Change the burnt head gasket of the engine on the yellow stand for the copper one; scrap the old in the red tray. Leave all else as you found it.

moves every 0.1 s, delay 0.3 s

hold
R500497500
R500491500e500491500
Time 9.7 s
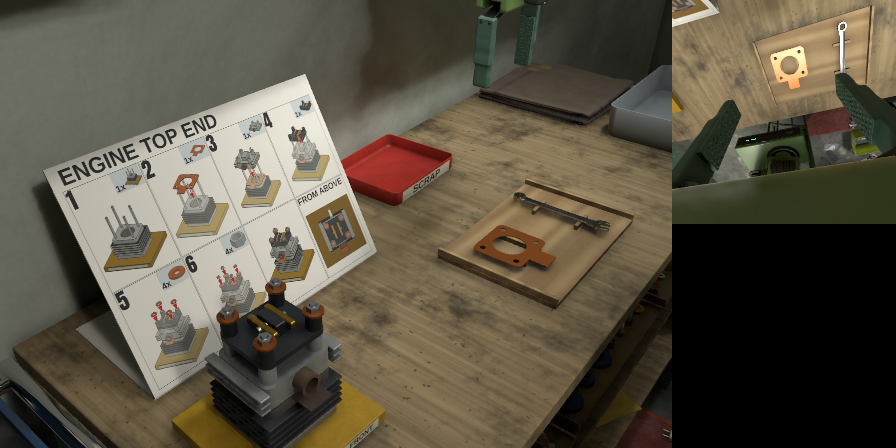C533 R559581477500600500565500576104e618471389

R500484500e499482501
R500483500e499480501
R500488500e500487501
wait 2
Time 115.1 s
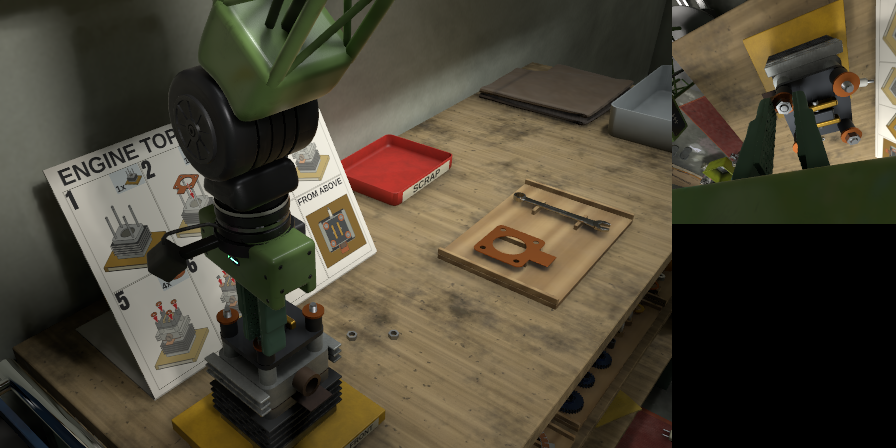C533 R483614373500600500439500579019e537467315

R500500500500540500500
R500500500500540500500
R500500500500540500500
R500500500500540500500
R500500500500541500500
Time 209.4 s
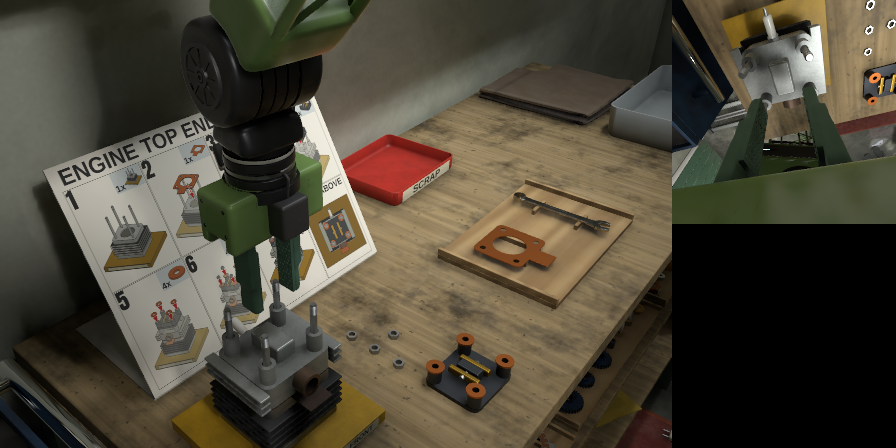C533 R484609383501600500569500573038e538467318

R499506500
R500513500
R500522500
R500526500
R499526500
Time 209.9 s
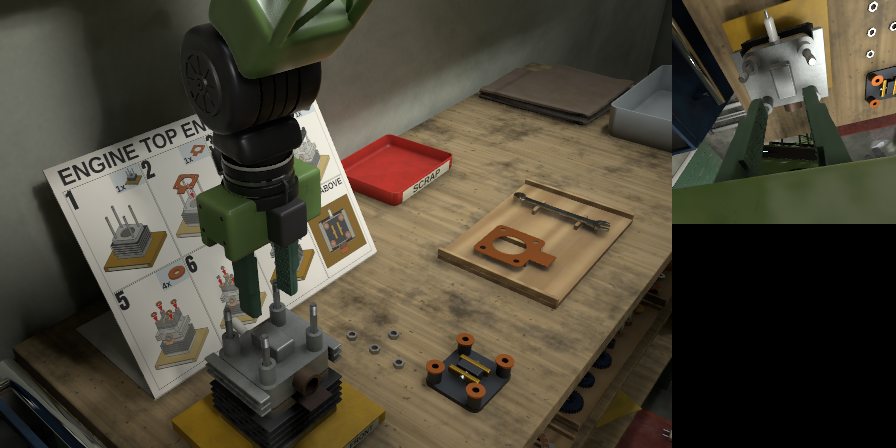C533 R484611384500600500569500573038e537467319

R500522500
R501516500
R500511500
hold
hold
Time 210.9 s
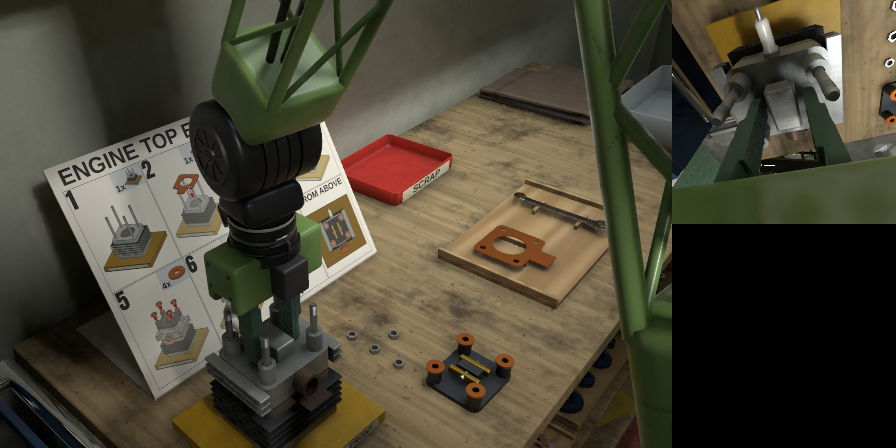C533 R483625384500600500569500573038e529471328

hold
hold
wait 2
R500493500
R500486500
R500477500
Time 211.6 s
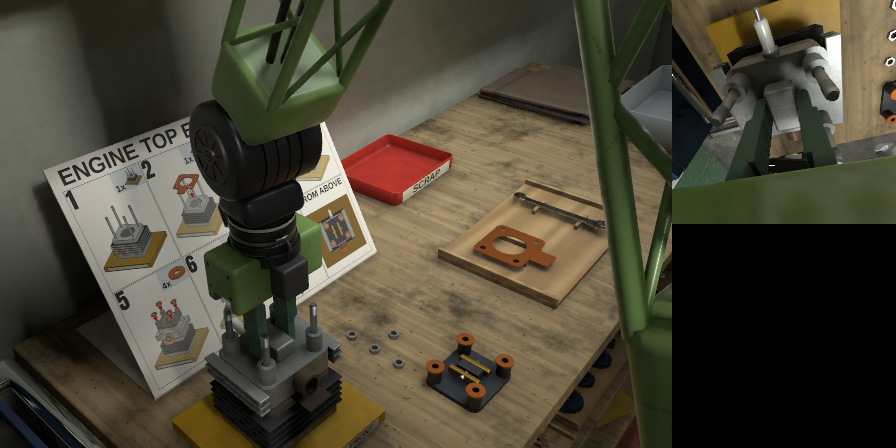C533 R483625384500600500569500572026e529471328

R500470500
R500467500
R500469500
R500471501
R501470501
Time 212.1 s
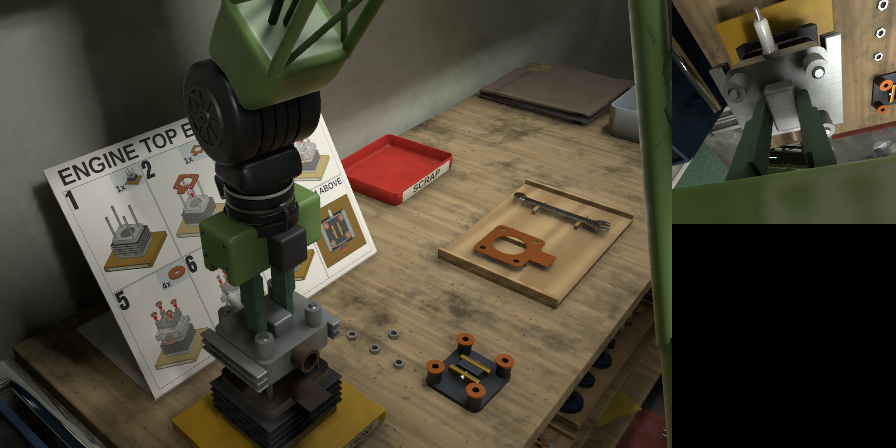C533 R484615383500600500569500572026e534469323

R503470503
R507473508
R515479518
R523486528500499500500
R530494535
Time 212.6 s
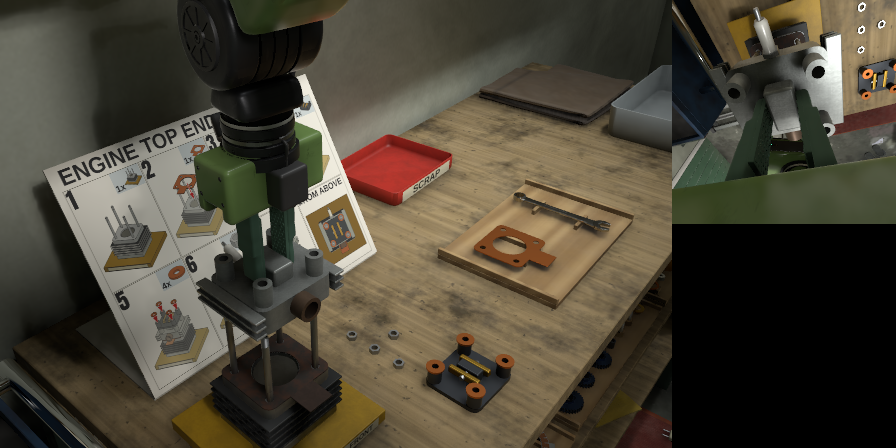C533 R485599385500600500569500572026e541466314

R533502538
R534508539
R534512539
R533516538
R532520537
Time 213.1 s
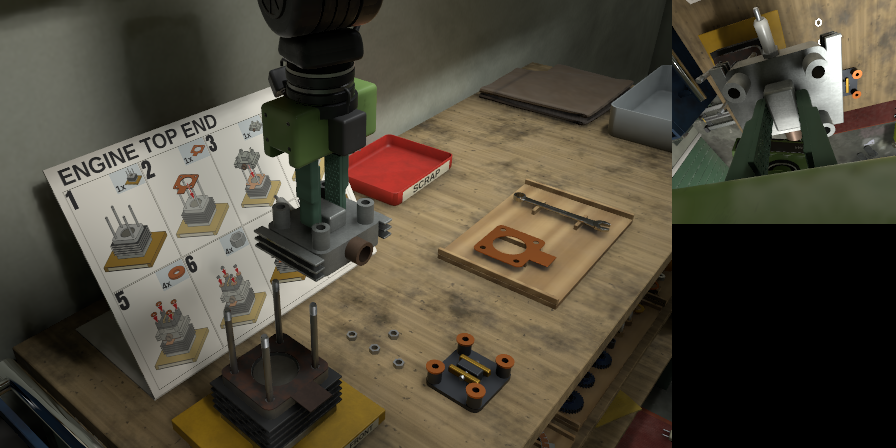C533 R499596401500600500569500573026e546466318

R530524536
R530527534
R528530532
R526534530
R523538527500499500500
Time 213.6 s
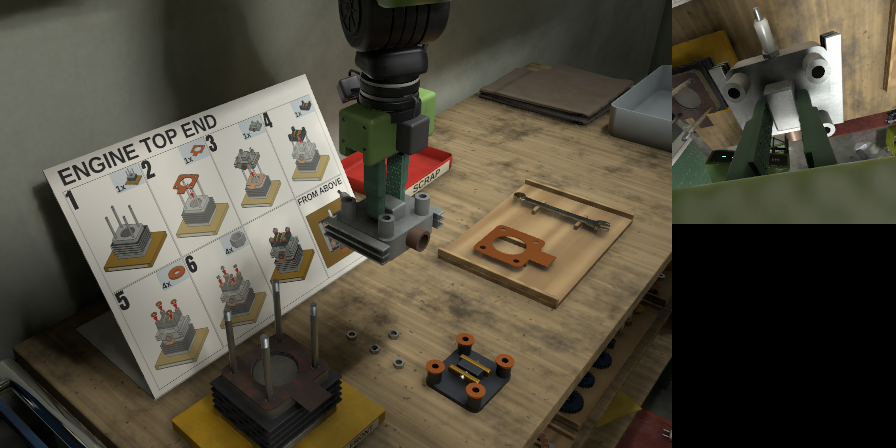C533 R516607422500600500569500573026e547470335

R521541523
R517543519
R513544514
R508540509
R504533505
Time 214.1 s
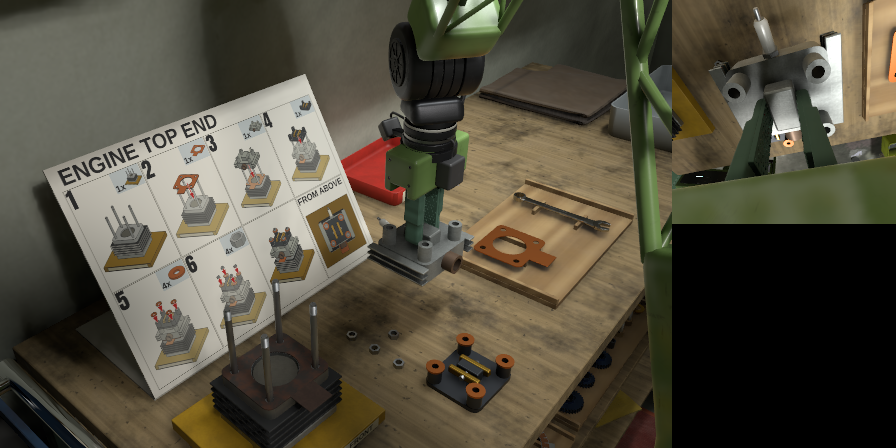C533 R529628437500600500568501573026e548479358

R501522501
R500514500
R500508499
R500506500
R500503500
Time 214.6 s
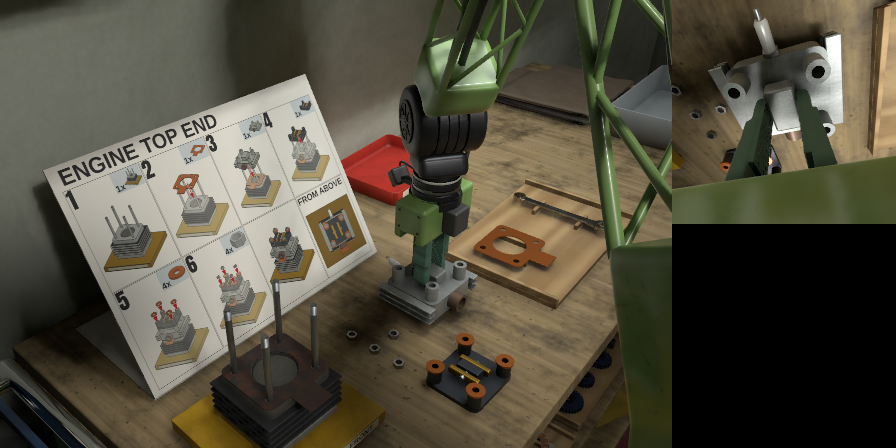C533 R533646440500600500568500573026e547488374

R500502500500500500512
hold
hold
hold
hold
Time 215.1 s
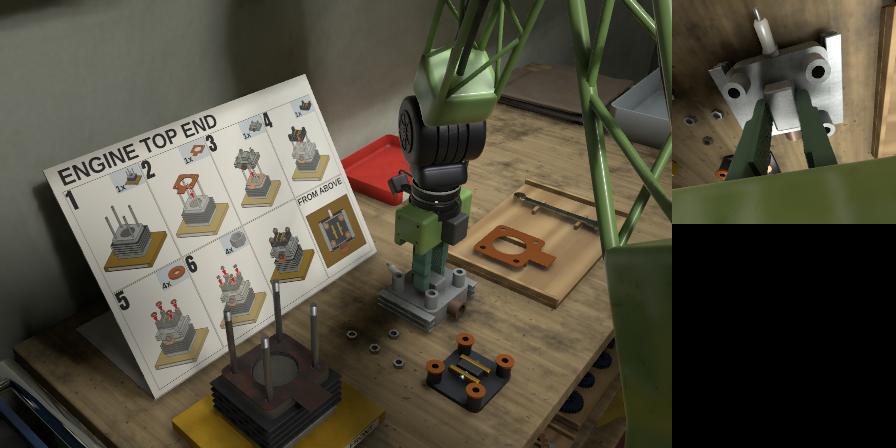C533 R533649440500600500568500573029e546490377

hold
R500492500
R500483499500500500504
R500473496
R498468491
R496467477
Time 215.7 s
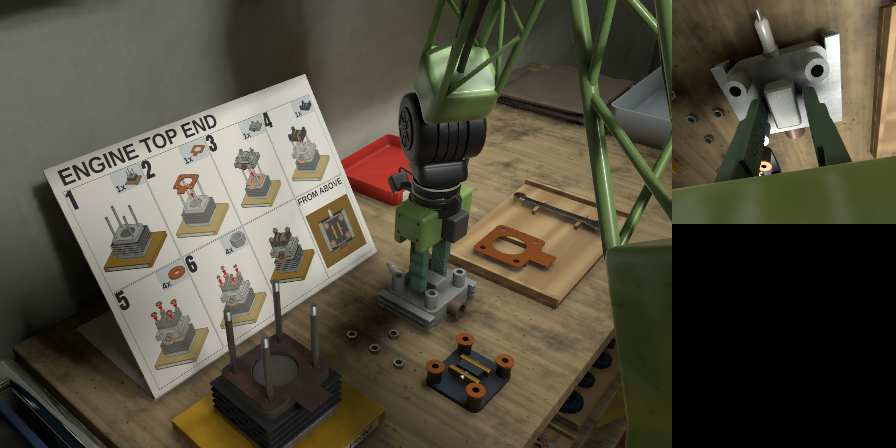C533 R533647440500600500568500573038e547490376

R494470464
R491474456
R488480453
R486484451
R484487451
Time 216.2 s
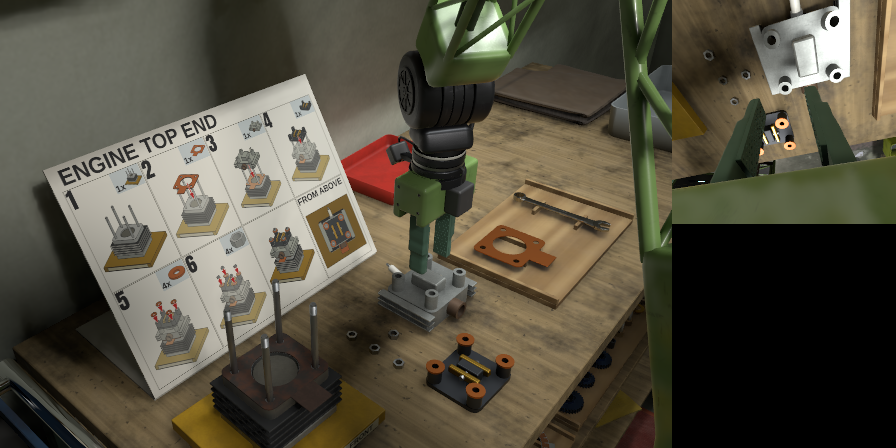C533 R531630428500600500568500573042e548480359

R481490451499501500500
R478492452
R475494453
R471495454
R467498458
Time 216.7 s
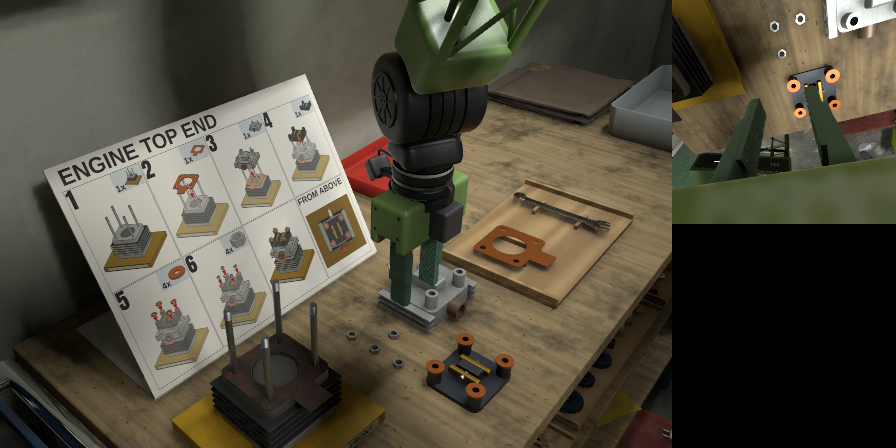C533 R522623402500600500569500573042e548470336

R465500461
R463502468
R465504475
R472506486
R482507494
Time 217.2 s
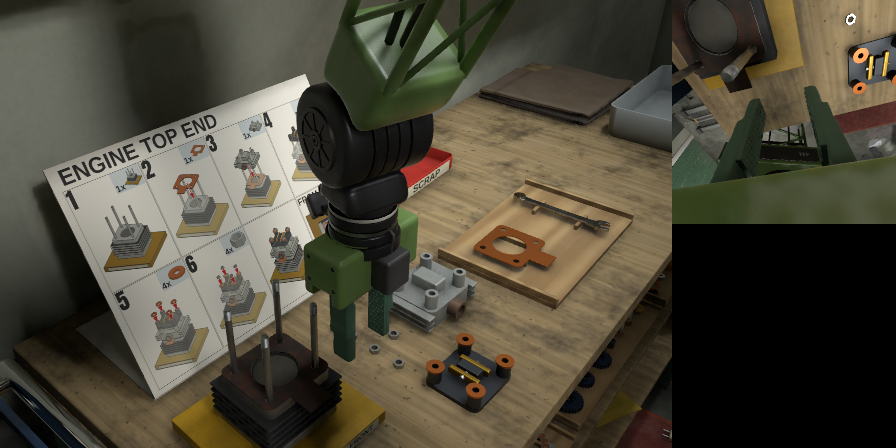C533 R505621379500600500569500573042e544467320

R491504498
hold
hold
hold
R500507500
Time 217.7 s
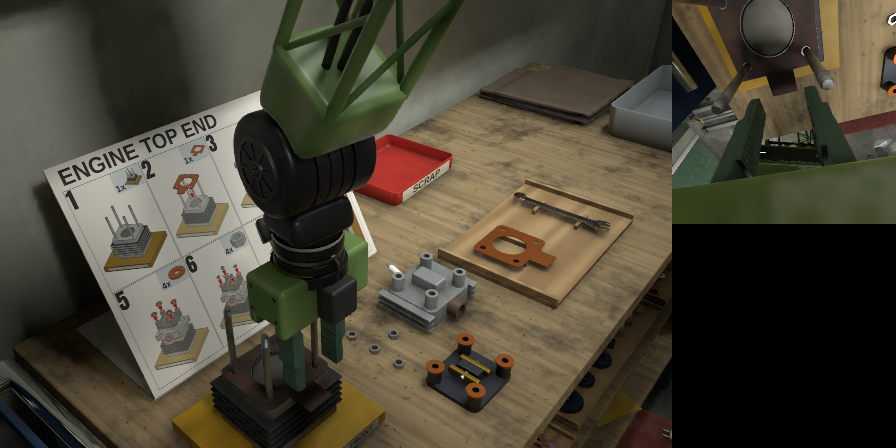C533 R495624373500600500569500573042e538467319

R500514500
R499520500500501500500
R500521500
R500518500
R500512500
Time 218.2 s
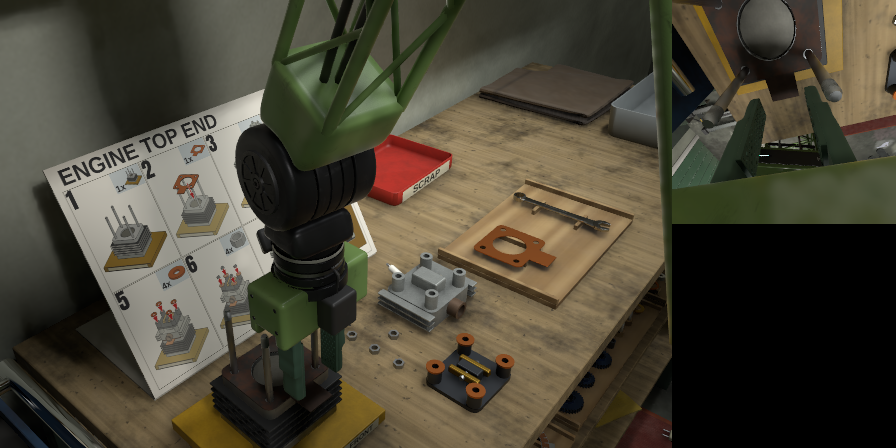C533 R495628373500600500569500573042e536468322

R500506500
R500502500
hold
R500499500500500500460
R500500500500500500460
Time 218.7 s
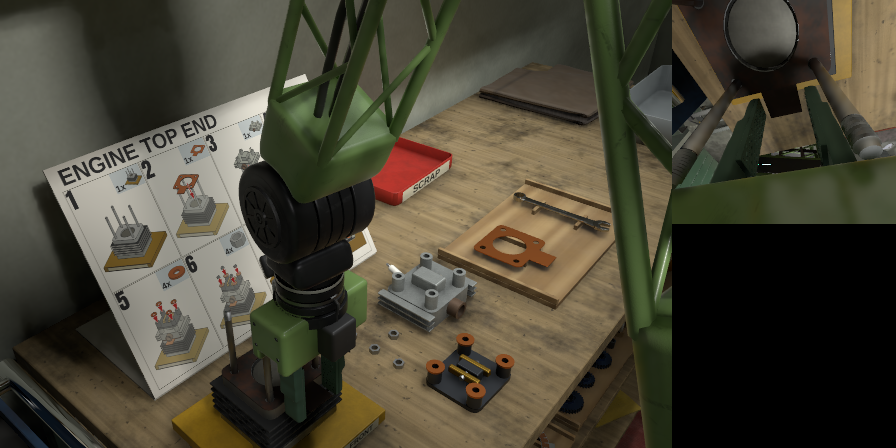C533 R494635373500600500569500572042e530471328

R500500500500500500460
hold
hold
hold
hold
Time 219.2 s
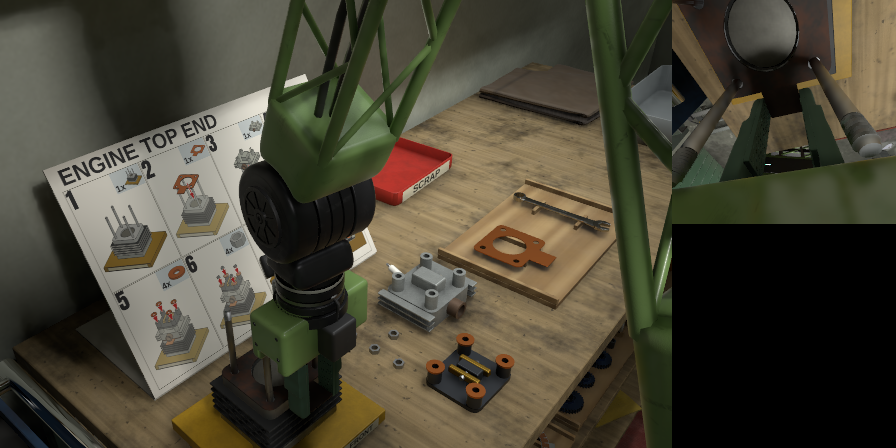C533 R495635373500600500569500572031e531471328

R500500500
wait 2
R500492500
R500483500
R500476499
R500473500
R500471500
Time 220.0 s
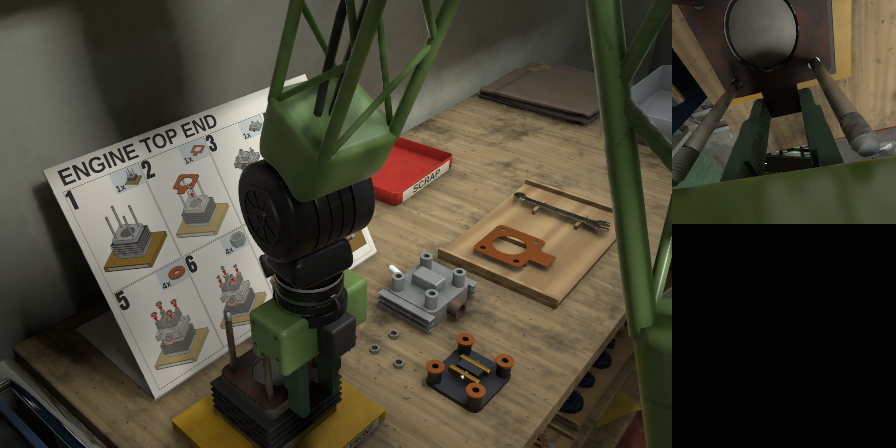C533 R494634373500600500569500572031e531471327

R500471501
R500472500
R500473501
R502479504
R506486510
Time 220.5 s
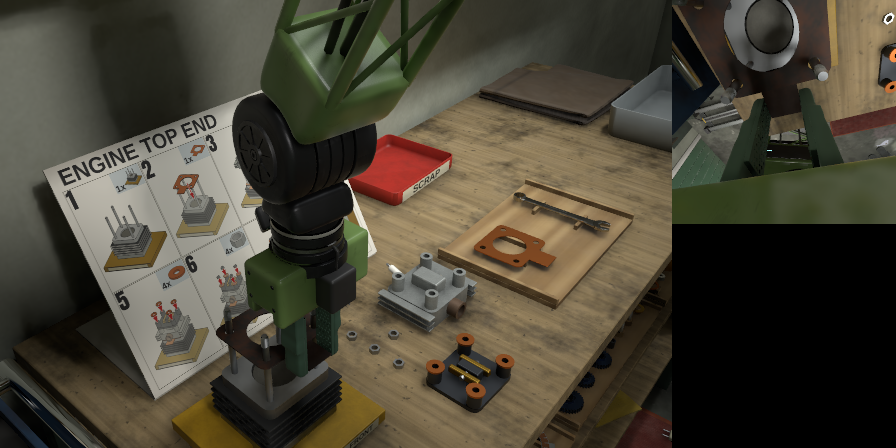C533 R495619373500600500569500572031e540466316

R511490521500499500500
R516490532
R519491542
R521492547
R520493550501499500500
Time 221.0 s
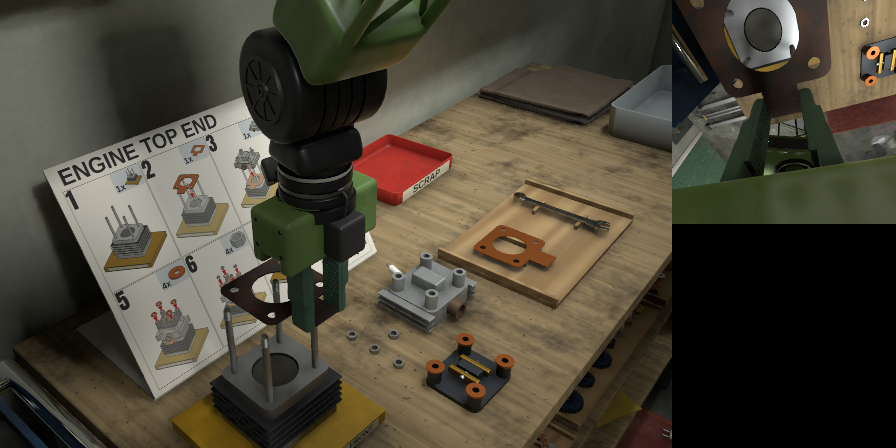C533 R497608378500600499569501573031e546465311

R519493550
R518495551501499499500
R517496551501499499500
R516497551
R516498551501499500500
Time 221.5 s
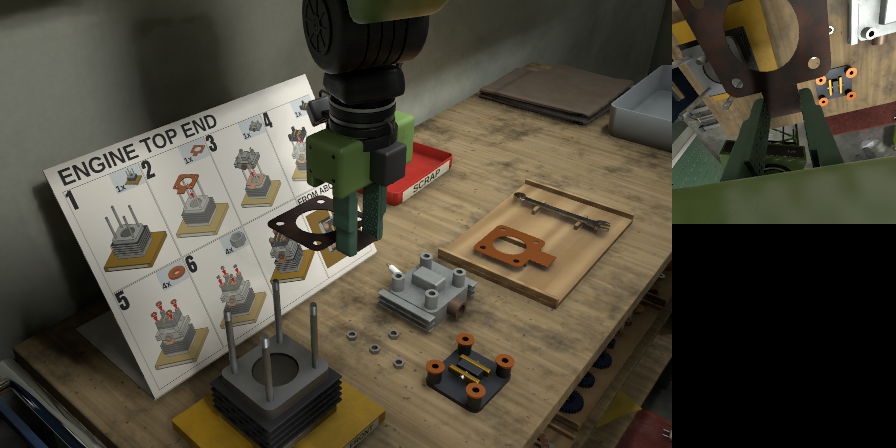C533 R508604403499600499568501573031e547467323

R515500553
R515500552
R514501552501499500500
R513502552
R512503553
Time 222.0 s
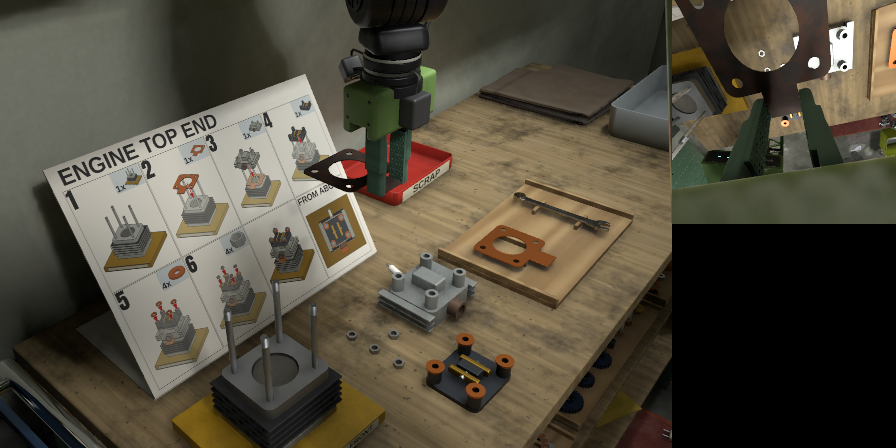C533 R517602431500600499567501574031e547473342

R512504552500499500500
R512505552
R511507552501499500500
R511508552
R510509552
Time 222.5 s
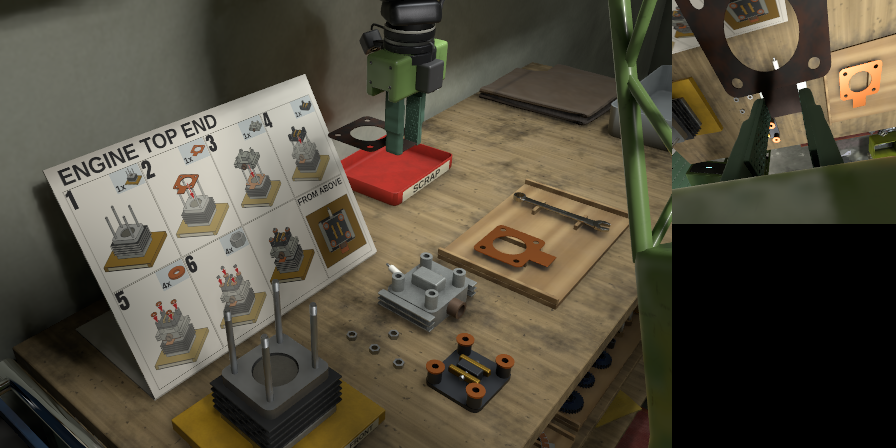C533 R524603460500600499566501575031e547482363

R510511552501499500500
R509513551
R508516550
R508519550501499500500
R508522549
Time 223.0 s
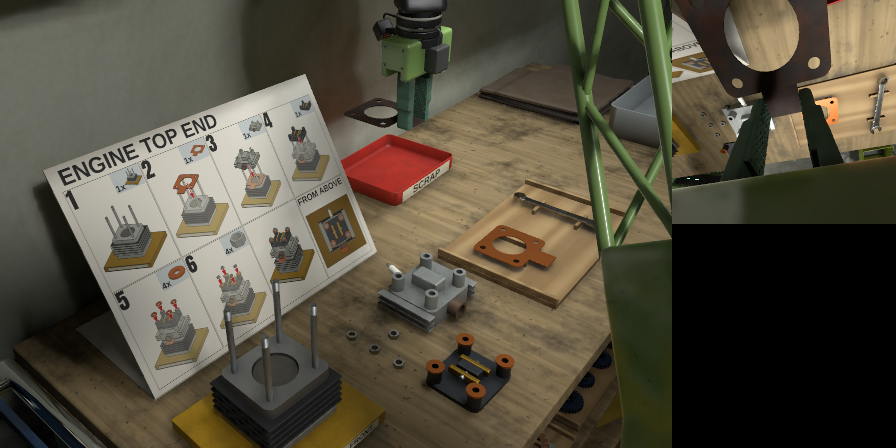C533 R530608488500600500565501576031e548496385

R507525547
R505531543500499500500
R504536538
R503539529
R503537519
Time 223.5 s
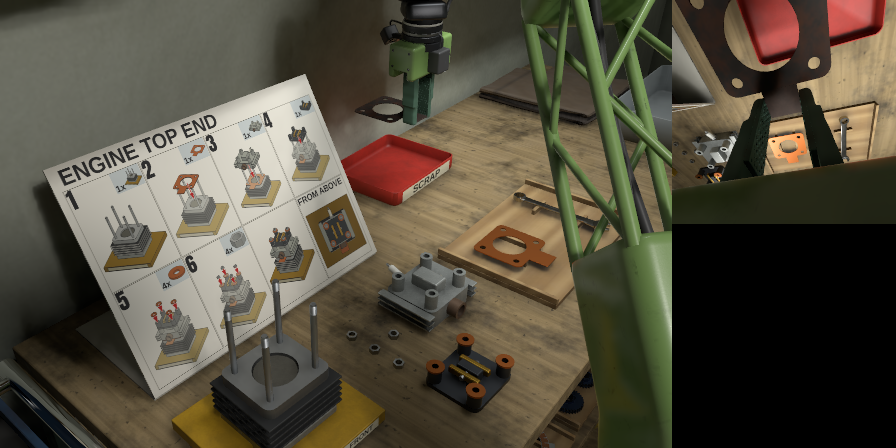C533 R534618515500600500564500577031e549515408

R501529509501499500500
R500520503
R499508500501500500500
R500502500
hold
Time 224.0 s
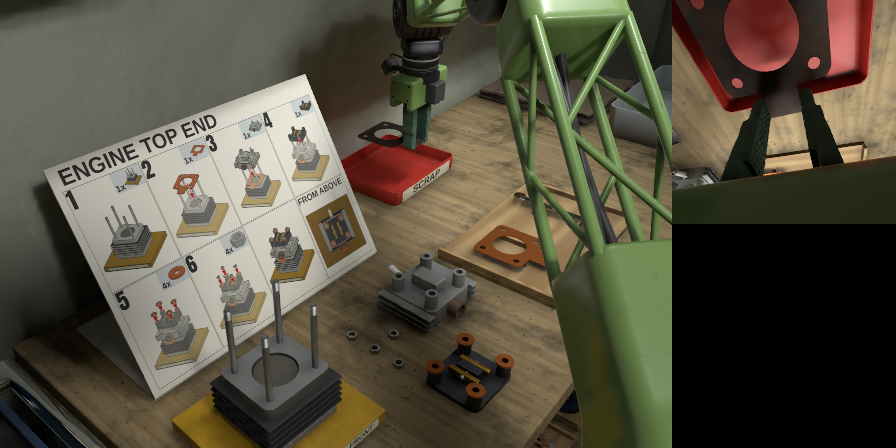C533 R536638529500600499562501578031e549533422

hold
R500506501
R499513502
R499522503499501499500
R500525502
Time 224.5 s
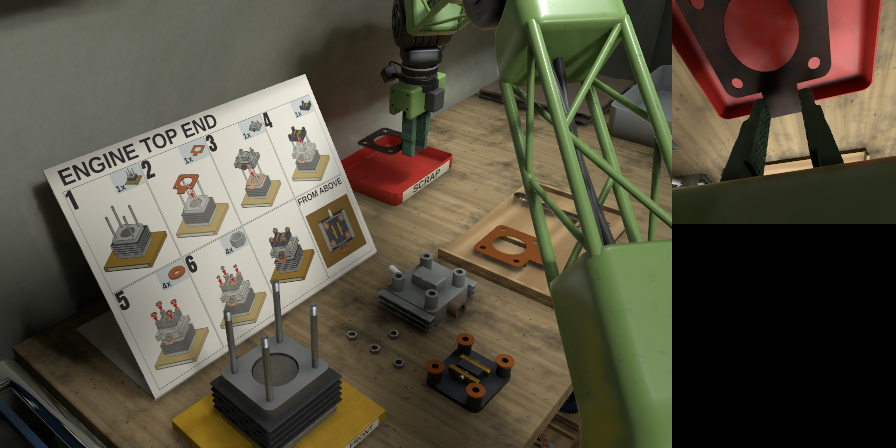C533 R536640529500600500562500578031e549533423

R501524501499500499500
R501519500499500498500
R500514500
R500510500
R500503500
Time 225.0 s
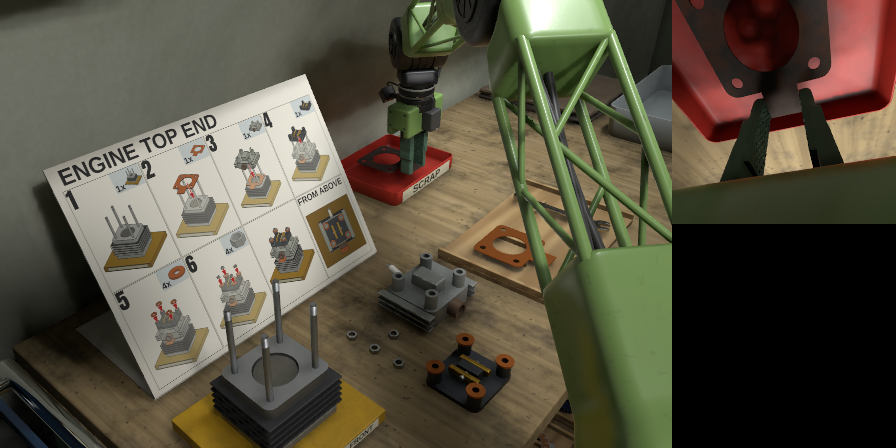C533 R536651530501600498563500578031e548539427

R500501500500500500510
R500500500500500500507
hold
hold
hold
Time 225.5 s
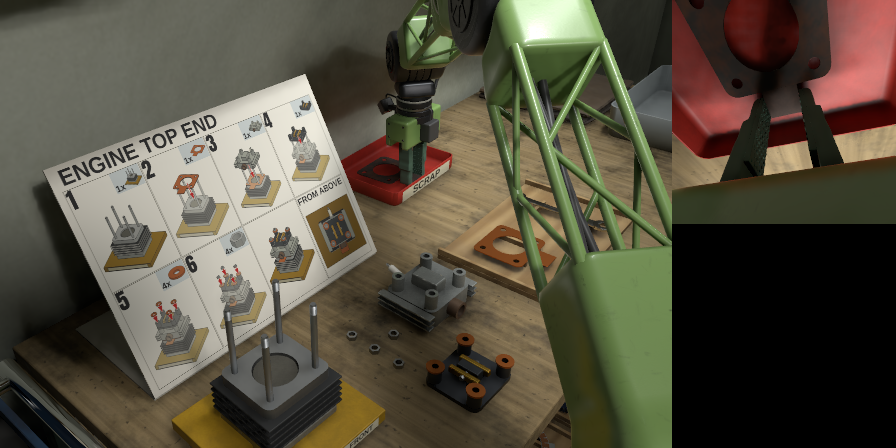C533 R536656530503600498563500578031e547542428

hold
R500492500
R500483500
R500477498
R500477495500499501504
R499479484500497501500
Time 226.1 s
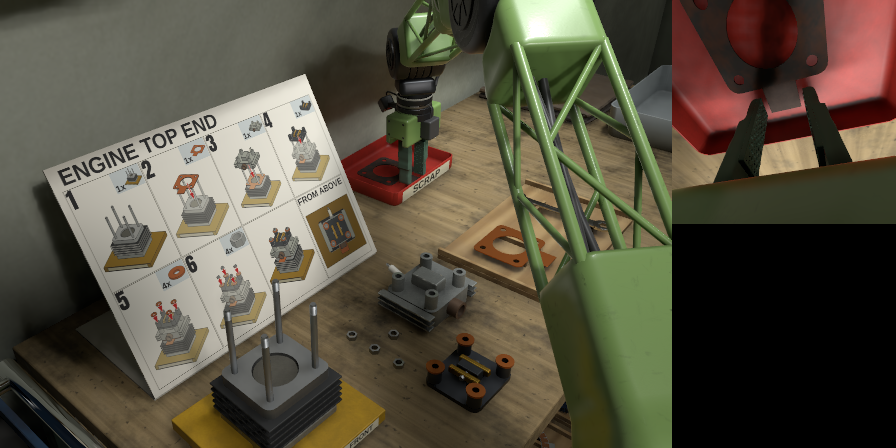C533 R536653530503600498563500578038e548541428

R499482471501495501500
R498487458501493500500
R498491450500492500500
R498494447500492501500
R498496447500493501500
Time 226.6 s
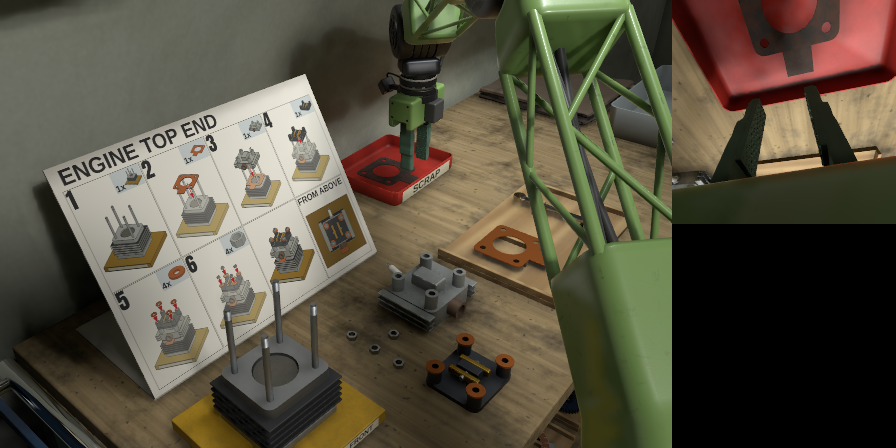C533 R535642521501600499559500581042e548530420

R498499450500493501500
R498502456499494501500
R499504469499495500500
R499505481500497500500
R499504491
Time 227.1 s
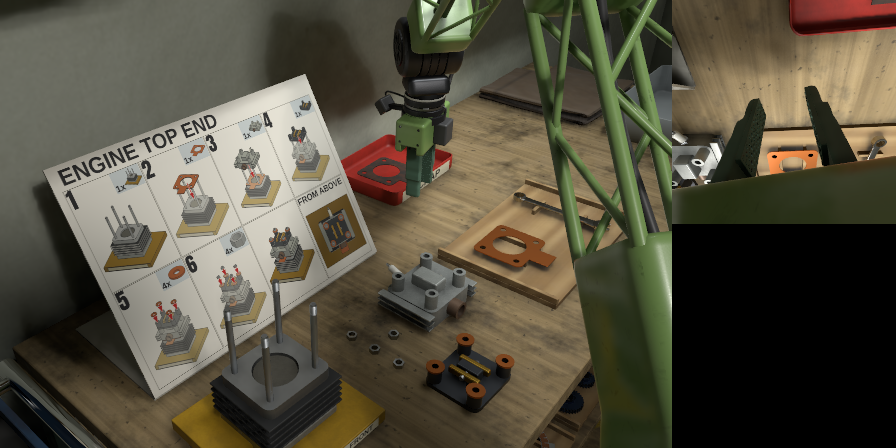C533 R534640493500600501547499588042e548510402

hold
hold
hold
hold
R501501500 B500500495
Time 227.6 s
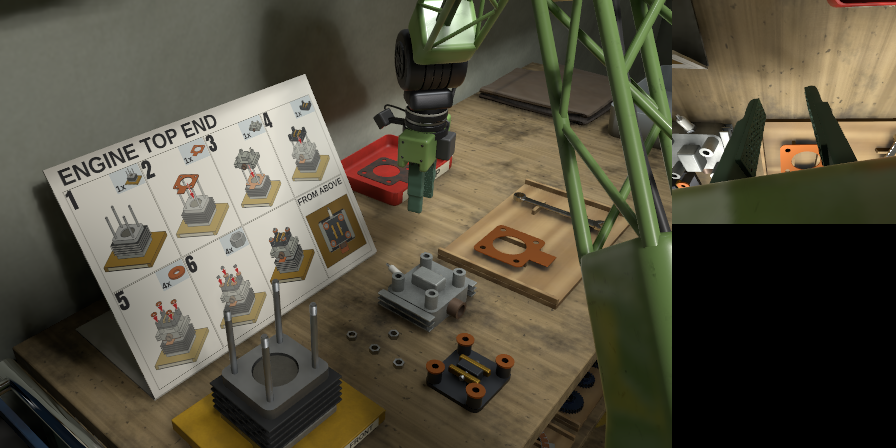C533 R534642486500600501543500590042e548505397

B500500482
R501500500 B500500464
B500500449
B500500441
B500500442
B500500451
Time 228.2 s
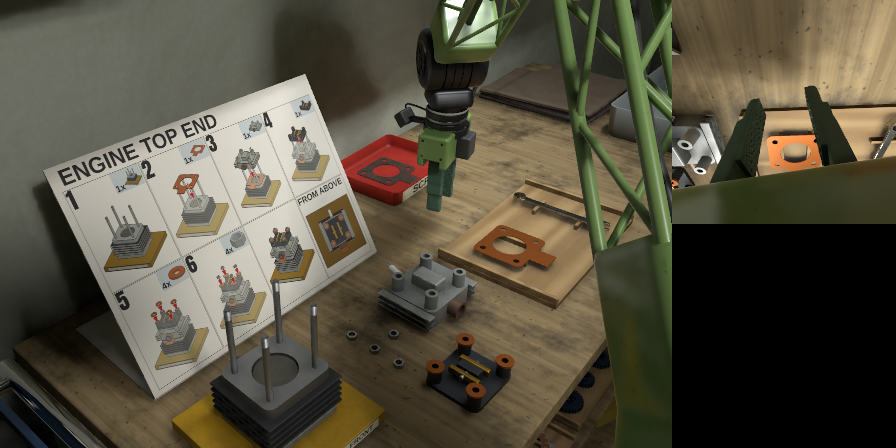C533 R546642487500600500548500588042e555505398

B500500466
B500500485
R499500500
hold
hold
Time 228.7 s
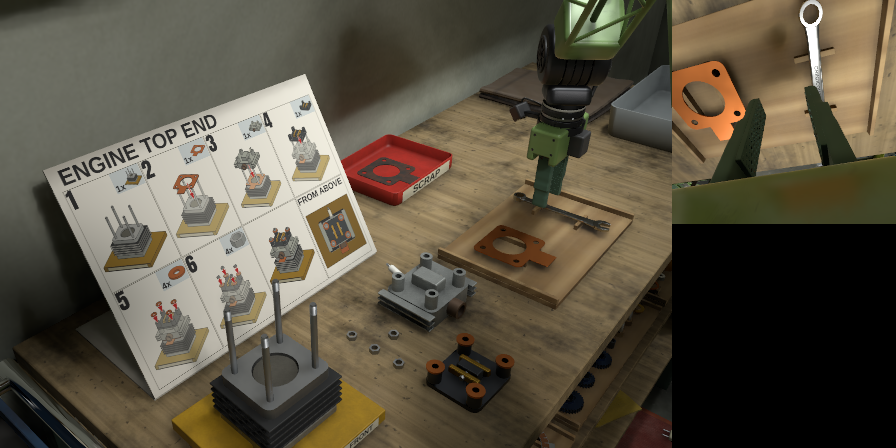C533 R586642489500600500563500577042e580505399

hold
R498497495
R497494489
R494493479
R491495471
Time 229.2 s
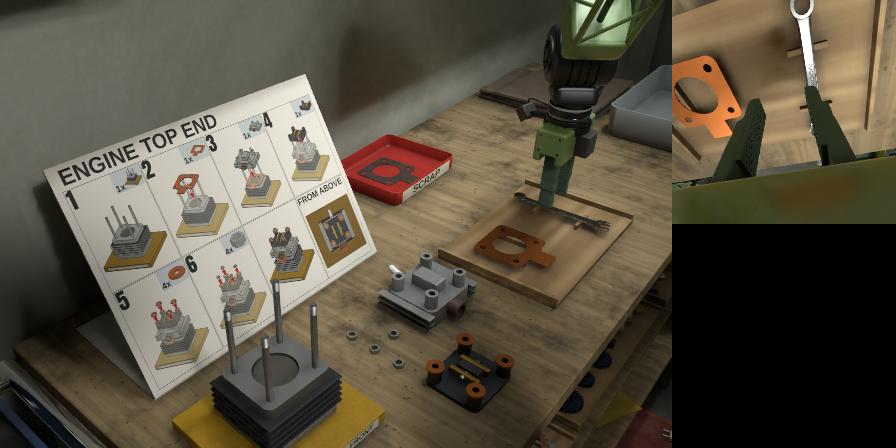C533 R589642489500600500564500577042e581505399

R488497463
R487499459
R488502461
R490504468
R494505478
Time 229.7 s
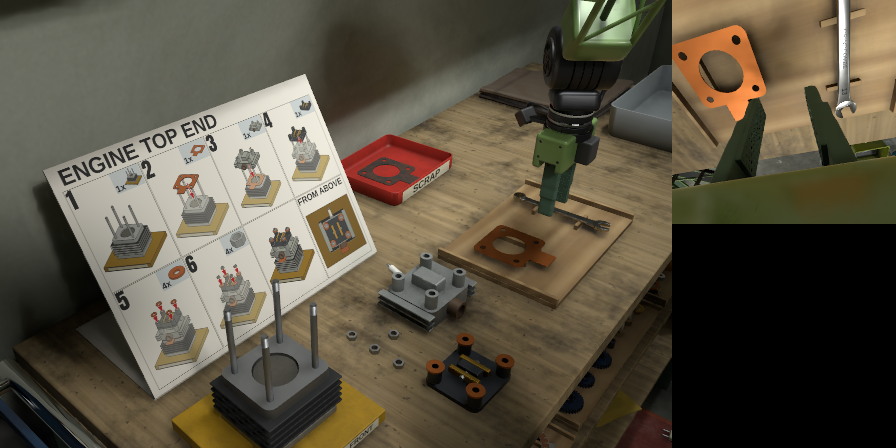C533 R585639476500600501564499576042e578498391

R496506487
R498505494
hold
hold
hold
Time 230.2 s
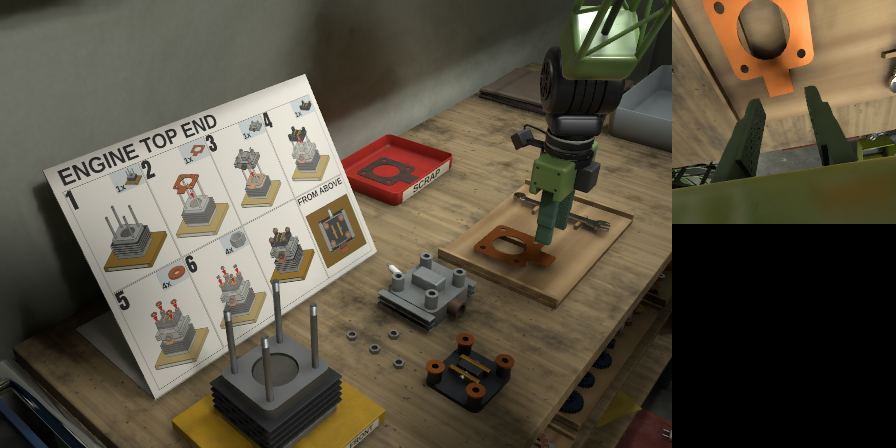C533 R580642461500600501564499576042e576492383

hold
hold
R500500501
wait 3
R500507499
R499515499
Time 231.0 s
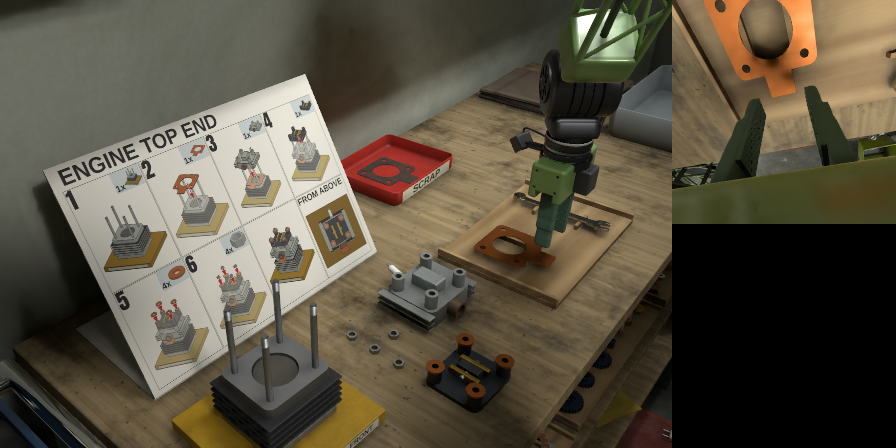C533 R580642460500600500564500576042e576492383

R499521499
R500522499500501500500
R500518499
R500512500
R500506500
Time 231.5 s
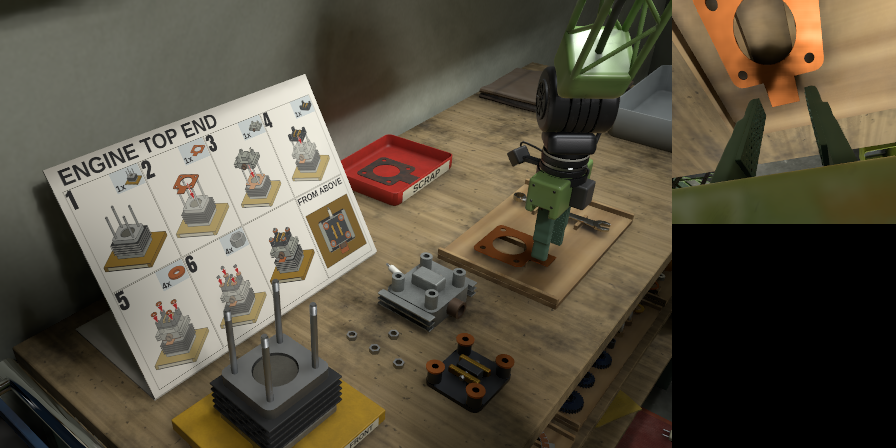C533 R580649460500600500565500576042e576495387

hold
hold
R500499500500500500460
R500500500500500500460
R500500500500500500460
hold
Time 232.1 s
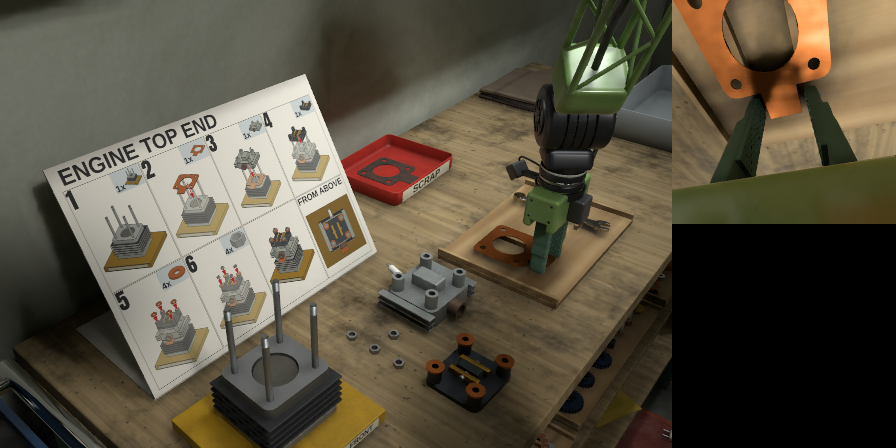C533 R580653460500600500565500576042e576498391

hold
R500500500500500500460
hold
hold
hold
hold
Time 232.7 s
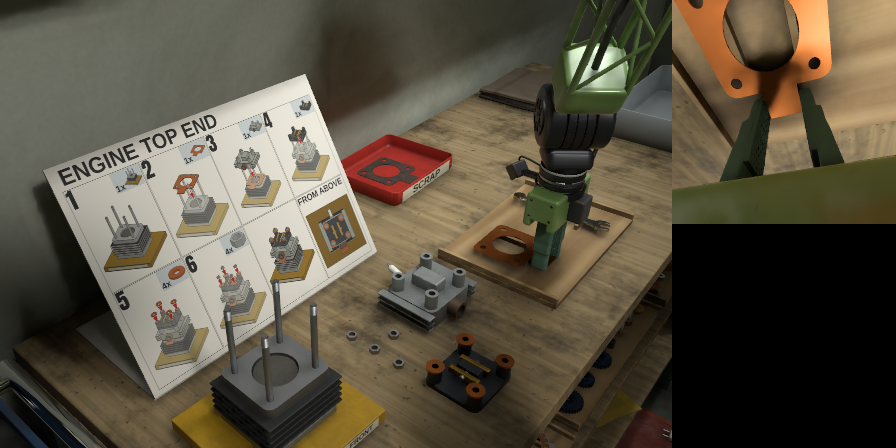C533 R580653460500600500565500576031e576498390

R500493500
R499485499
R494478493500502500500
R488475486500504500500
R481473477500506500500
R475475470500507500500
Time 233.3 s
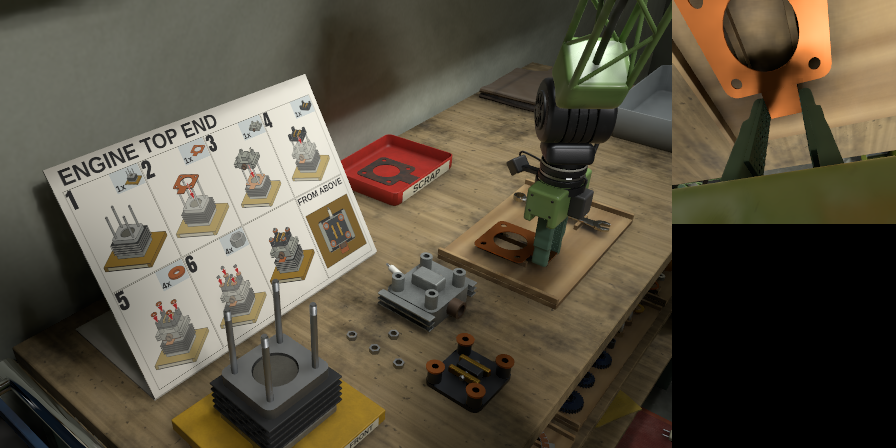C533 R580650460500600500565500576031e576496388

R472478467499507500500
R472480465499507501500
R471483464500507501500
R470484464500506500500
R470486464499506500500
